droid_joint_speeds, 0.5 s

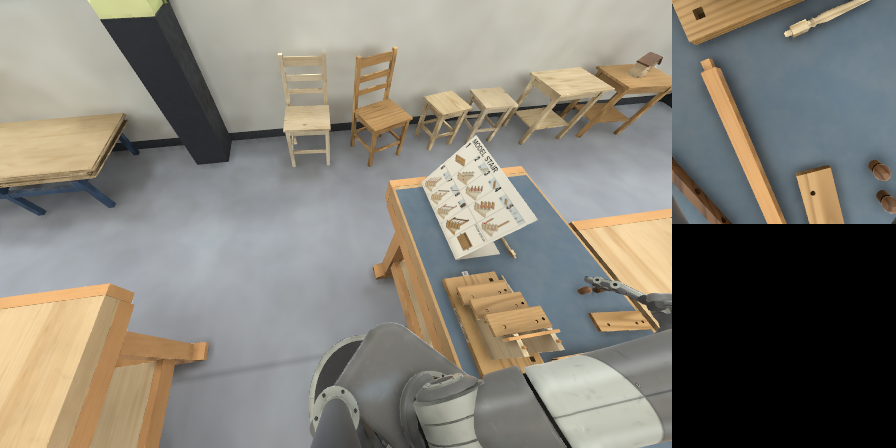R joints 34 55 -6 67 -13 91 -93, 572 -337 155, -14 30 -94, 92 39 -1, 152, tips 0 -119 157, 30 116 161, 0 116 161, -30 116 161. Torso joints 871. Base. Camera -5 200 867, 42 33 -84, 62 -78 0

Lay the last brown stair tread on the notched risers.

[0.22, 0.39, -0.09, -0.63, 0.41, 0.26, 0.79, 0.00, 0.000, 0.000, 0.000, 0.000, 0.000, 0.000, 0.000, 0.000, 0.000, 0.000, 0.000, 0.000, 0.000, 0.000, 0.000, 0.000]
